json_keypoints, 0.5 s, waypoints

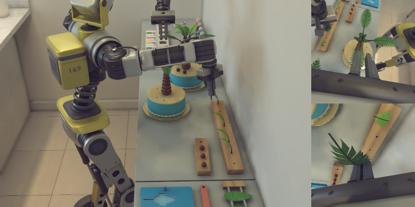R 495 -197 140, 1 -26 -97, 100 7 -1, 3. L 403 70 328, -32 -63 -71, -88 47 -2, 11. Base. Camera -409 -1335 1001, 40 74 -54, 87 -48 -1
{"right": {"points": [493.8, -165.8, 255.7, 483.0, -197.7, 139.9, 506.1, -196.2, 139.7]}, "left": {"points": [441.3, 144.8, 413.4, 389.1, 77.0, 327.8, 416.4, 62.3, 328.4]}, "base": [0.0, 0.0, 0.000]}

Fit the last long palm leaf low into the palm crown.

{"right": {"points": [498.3, -105.8, 297.8, 455.1, -138.3, 189.9, 475.6, -154.6, 189.8]}, "left": {"points": [441.5, 144.4, 414.0, 388.8, 76.7, 328.7, 416.1, 61.9, 329.2]}}
